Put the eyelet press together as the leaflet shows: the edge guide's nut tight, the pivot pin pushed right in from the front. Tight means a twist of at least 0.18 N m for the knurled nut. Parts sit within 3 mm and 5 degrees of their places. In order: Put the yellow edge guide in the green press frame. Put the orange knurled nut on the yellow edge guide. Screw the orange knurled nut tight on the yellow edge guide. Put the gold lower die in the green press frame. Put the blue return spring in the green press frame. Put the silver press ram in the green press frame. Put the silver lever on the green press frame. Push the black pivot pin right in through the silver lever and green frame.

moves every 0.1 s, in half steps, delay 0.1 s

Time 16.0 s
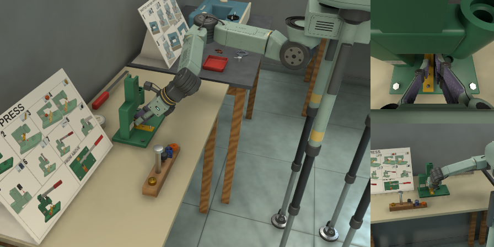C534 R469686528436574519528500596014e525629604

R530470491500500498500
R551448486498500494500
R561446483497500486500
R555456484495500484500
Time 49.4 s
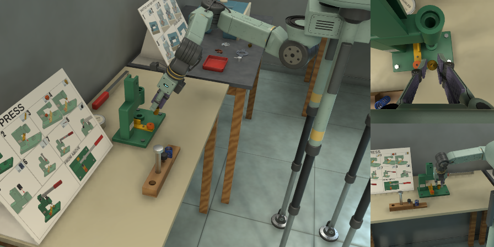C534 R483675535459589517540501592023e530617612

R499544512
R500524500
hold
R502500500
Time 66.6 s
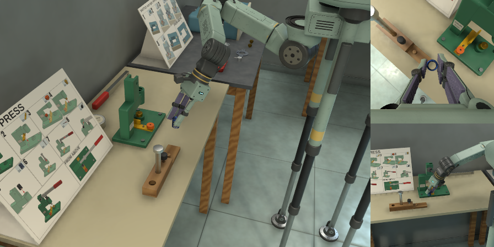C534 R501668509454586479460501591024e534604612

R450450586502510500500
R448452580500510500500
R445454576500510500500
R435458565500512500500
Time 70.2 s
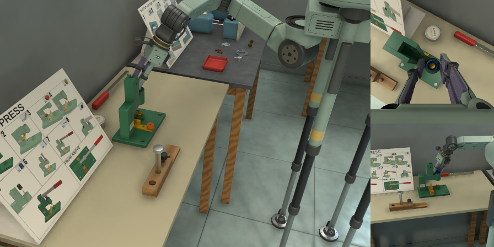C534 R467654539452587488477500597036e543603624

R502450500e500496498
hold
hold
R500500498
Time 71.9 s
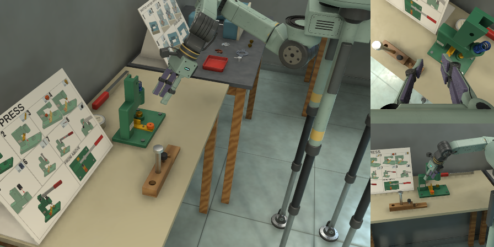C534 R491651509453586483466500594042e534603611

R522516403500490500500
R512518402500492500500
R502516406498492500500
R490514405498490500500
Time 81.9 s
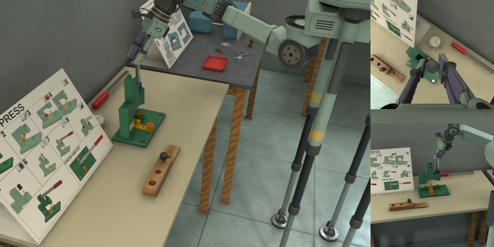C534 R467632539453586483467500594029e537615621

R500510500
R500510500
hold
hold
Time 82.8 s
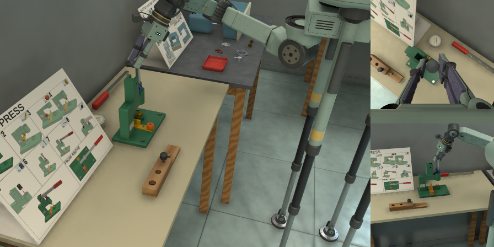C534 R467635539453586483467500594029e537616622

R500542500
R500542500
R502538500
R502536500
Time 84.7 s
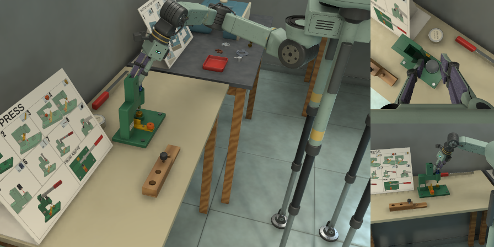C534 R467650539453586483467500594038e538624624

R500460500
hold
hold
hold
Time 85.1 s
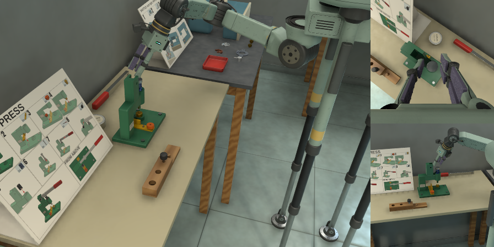C534 R467643539453586483467500594038e538620623

R483500527506490492496e498504498
R463502556511478482500
R455506568513474477500
R459510564515474479500
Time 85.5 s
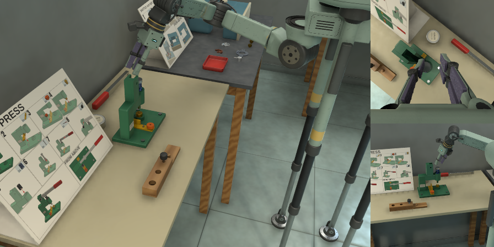C534 R463643545460590484460499592034e537621623

R461518560517472481500
R461528560517474481500
R459538560519474481500
R461544556521474483500
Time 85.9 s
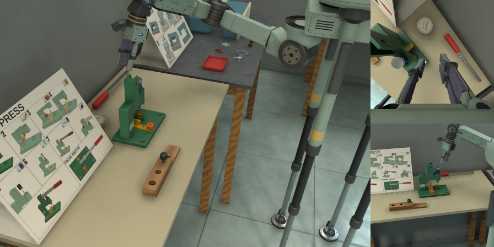C534 R454647558478597488442497581034e534619619

R464546552521474485500
R464546552521474487500
R463548556523472487500
R464548554523474487500
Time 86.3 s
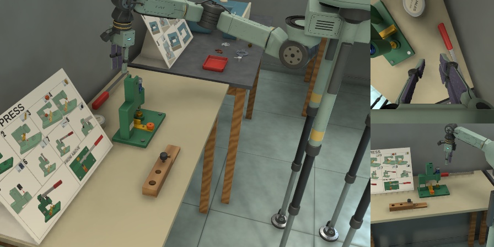C534 R446657570492600499426495567034e529619610

R466552553525474487500
R468554551527472489500
R472558547526472493500
R474560545524474493500
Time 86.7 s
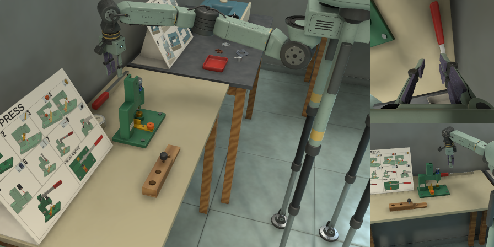C534 R439668582501599515413494550034e524620599

R474564543526474493500
R474562541526474495500
R485540525516482499500
hold
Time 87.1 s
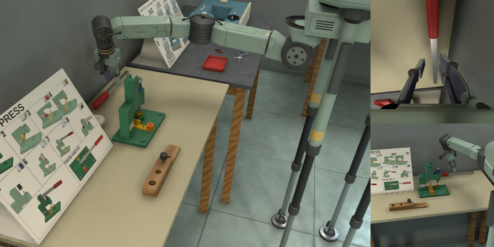C534 R434681591502594533405492531034e521626591

hold
hold
hold
hold
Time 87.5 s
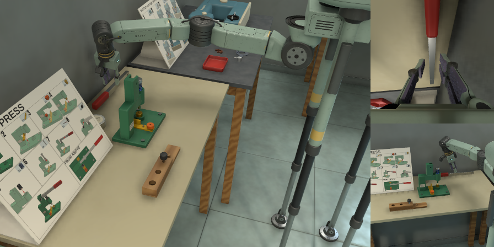C534 R433683593501594535404491527034e521627591

R498500500
R498502500
hold
hold
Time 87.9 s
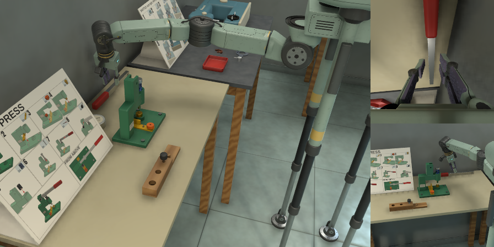C534 R433683593501594535404491528034e521627591

hold
R500502500
R500508500
R500512500
R500512498
R500512498
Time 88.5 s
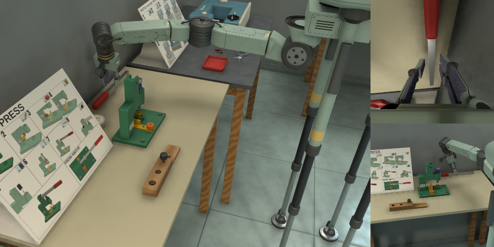C534 R433684593501594535404491528034e521628591

R500512498
R498510500
R498510500
R500512498
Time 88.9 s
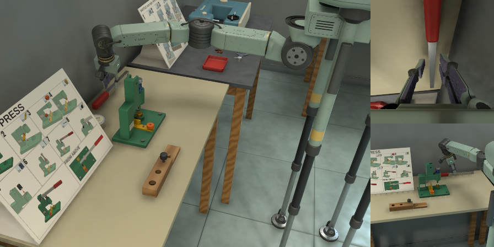C534 R433687592501594535404491528034e521629591

R500512498
R500510500
R500510498
R500508498
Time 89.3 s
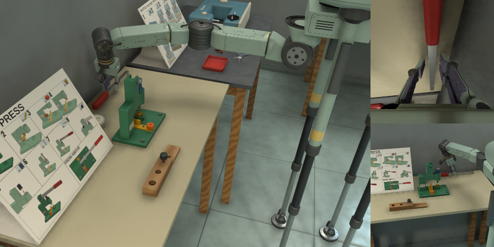C534 R433689592501594535404491528034e521630590

hold
R500502500
hold
R500500500500500500466
hold
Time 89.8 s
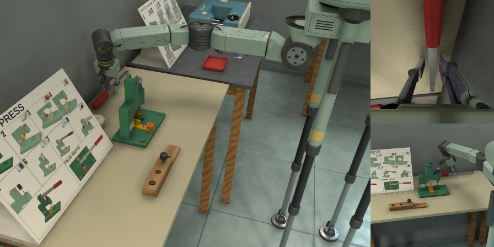C534 R433690592501594535404491528034e521631590

hold
hold
hold
hold
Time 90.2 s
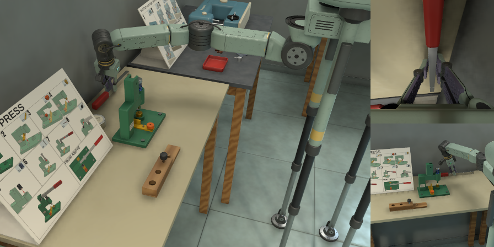C534 R433690592501594535404491528017e521631590

hold
hold
R500484500
R500468500
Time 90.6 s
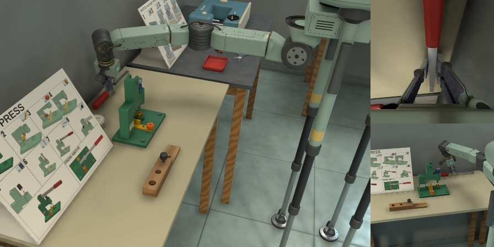C534 R433690592501594535404491527016e521631590

R498452500
R500448500
R500466498
R500486500
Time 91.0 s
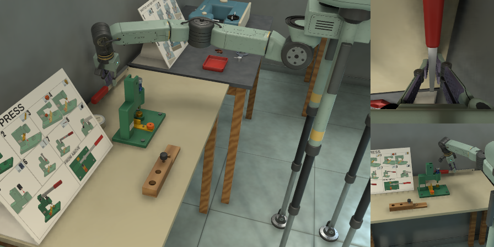C534 R433683592501594535404491527016e521627590

hold
hold
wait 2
R500494498
R502492498
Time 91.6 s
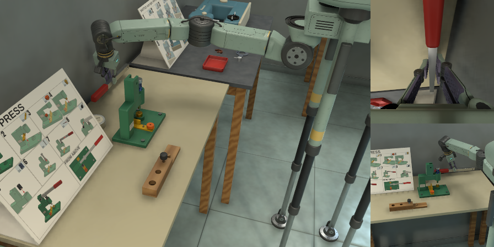C534 R433682592501594535404491528016e521626590

hold
hold
hold
R531472519
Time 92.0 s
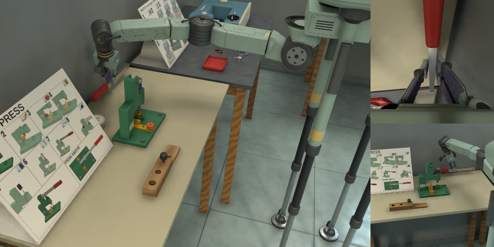C534 R433681592501594535404491528016e521626590

R562450539
R576440551
R570448539498502498500e544478586
R557458525498514496500e532478551
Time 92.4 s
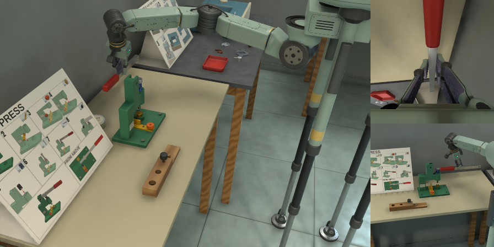C534 R445673600500593535404490527016e528621608

R545464514498528498500e517468521
R534470506498536498500e508458498
R524476497498538498500e503464488
R520478493498538500500e499468486
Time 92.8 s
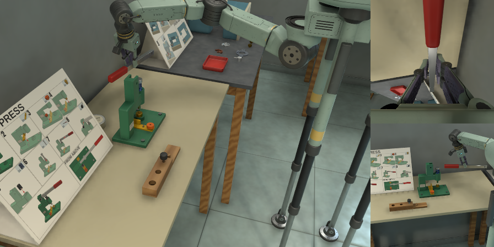C534 R454667602509594534412492547016e533615615

R520480493498538500500e501472488
R520478495498536500500e500482492
R518478497498536500500e500492496
R518480495498536500500e500494498
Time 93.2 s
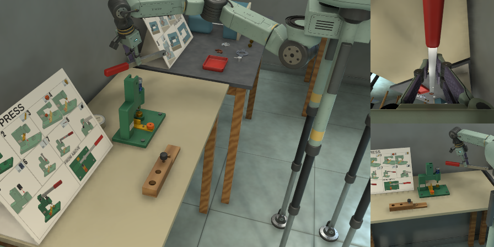C534 R458663601518594529429493570016e533609612

R520480495500538500500e502486496
R518480493500536500500e504476496
R518480495498536500500e506480498
R518478495498536500500
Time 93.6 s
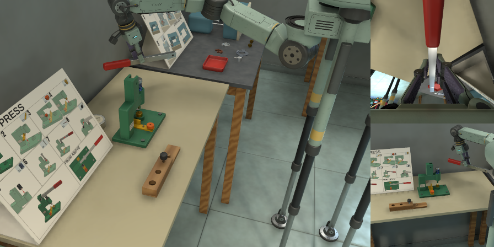C534 R462660600526594522451493587016e533607612

R518480495498538500500
R518478493498538502500
R518478495498536502500
R518480495498536500500
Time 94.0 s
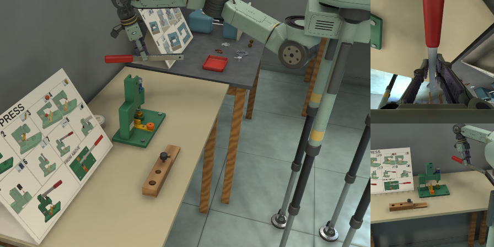C534 R466656598531594512479494598016e535605613

R518480495500536500500
R518480495500536502500
R518478493498536502500
R518480495498536500500
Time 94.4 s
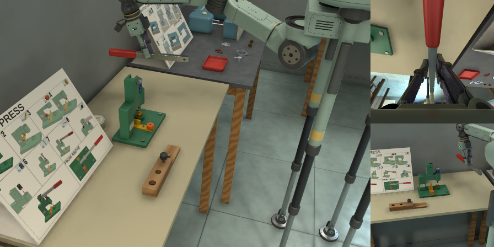C534 R470653597532595503507495600016e538603616

R516480495498536500500
R516480495500536502500
R518478495500536502500
R518480495498536502500
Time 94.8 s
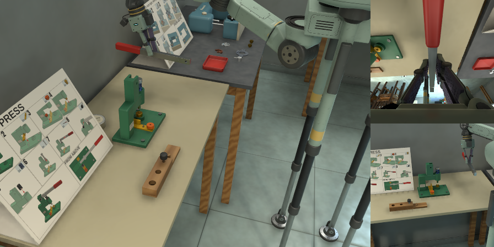C534 R474649596531595493535496594016e542601621

R518480495498538500500
R516480495500538500500e525492525
R518478495500536502500
R518480495500534502500
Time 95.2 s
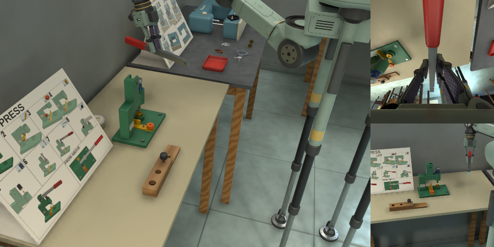C534 R478646595527595484560496580016e547599626

R518478495500536502500
R514480495498536502500
R512482493498538502500
R509484488500536500500
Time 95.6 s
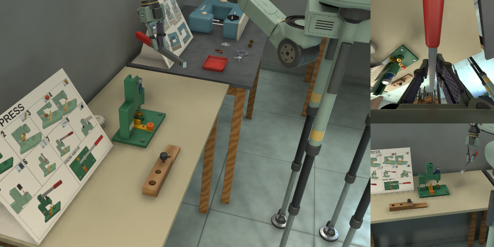C534 R481643593520595476580498560016e555596631

R505488484502536500500e517504515
R501492482500536502500e511518519
R497494482500536502500e507522518
R495492480500536500500e508510510
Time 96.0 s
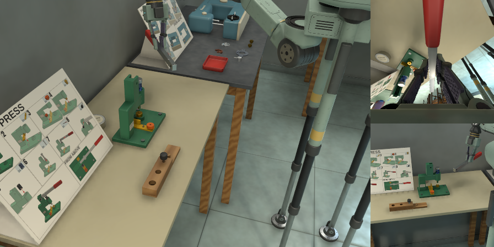C534 R482641590512595471594499535016e559596635

R493494476500536500500e506508508
R495496476500536500500e504512508
R493496478502536502500e506506506
R493496478502536502500e506502504
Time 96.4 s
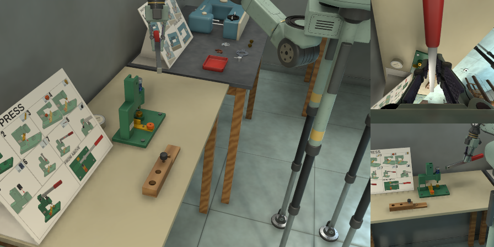C534 R481641585504595469600499508016e560599637

R495494476502536502500e504506506
R495494478500536500500e500512506
R493496478500536500500e502502502
R493498474500522500500
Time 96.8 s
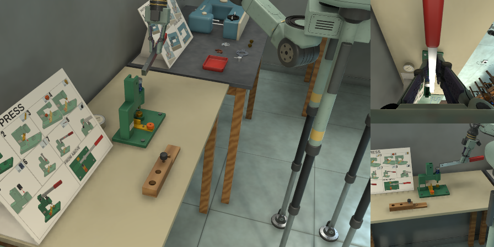C534 R479641580494595470598500479016e561601639

R491498468
R492500464
R492502466502500500500
R495498480
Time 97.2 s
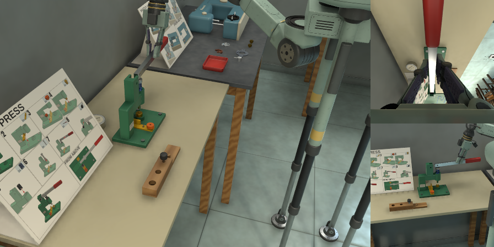C534 R477642573492595471596500473016e559600637

hold
hold
R502496500
hold
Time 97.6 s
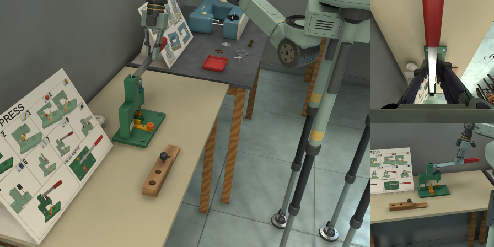C534 R476643571492595471596500473016e557599635

R500498498
R498500496
R498500496
hold
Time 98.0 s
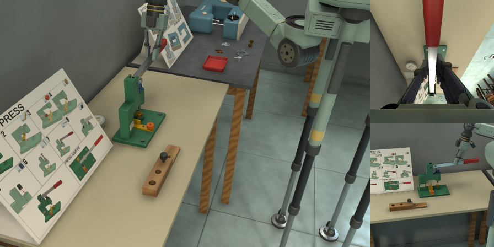C534 R476643570492595471596500473016e557600635

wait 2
R500496498
R498496492
R498496490
R498496490
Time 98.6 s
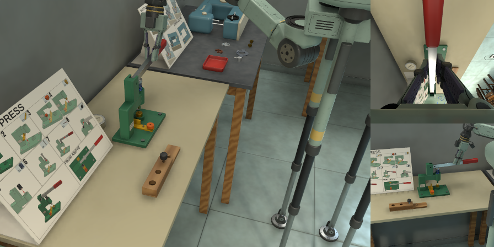C534 R476644569492595471596500473016e556600634

R498496490
R499496488
R499496488
R498496490
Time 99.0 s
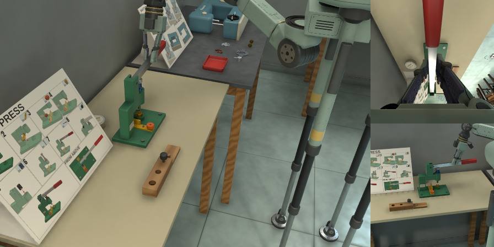C534 R475644566492595471596500473016e555599633

R496496490
R496496490
R498496490
R498496490
